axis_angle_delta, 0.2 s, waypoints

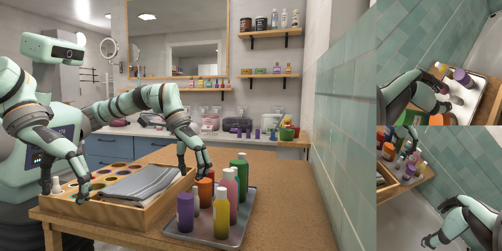R 530 -338 141, 0 0 -100, 100 0 0, 66, tips 13 0 104, 18 78 105, 3 78 105. L 667 -91 110, -1 0 -100, -94 34 1, 32, tips 13 -17 105, 18 -62 105, 3 -61 105. Base. Camera 859 -653 307, -33 93 -14, 94 33 0

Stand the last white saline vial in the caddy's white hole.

right position: 0.0 0.0 0.0; gripper: 6.6; thumb: 0.0 0.0 0.0; index: 0.0 -0.1 0.0; middle: 0.0 -0.1 0.0
left position: 1.0 -0.1 -1.2; rotation: -0.35 -0.94 -0.02 0.5; gripper: 3.3; thumb: 0.0 0.0 0.0; middle: 0.0 0.0 0.0
base: 0.0 0.0 0.0
